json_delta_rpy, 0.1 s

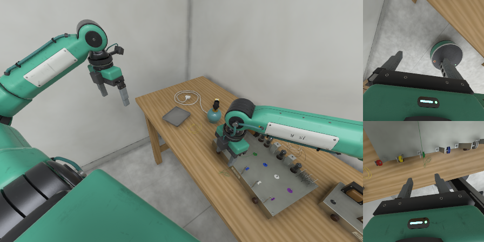R 482 69 122, 0 0 -100, -56 -83 0, 60. L 396 506 282, 0 0 -100, 0 -100 0, 110. Base. Camera 126 46 603, 62 38 -69, 52 -86 0

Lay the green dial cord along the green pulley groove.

{"right": {"position": {"x": 0.8, "y": -5.3, "z": 15.1}, "grip": 0.58}}
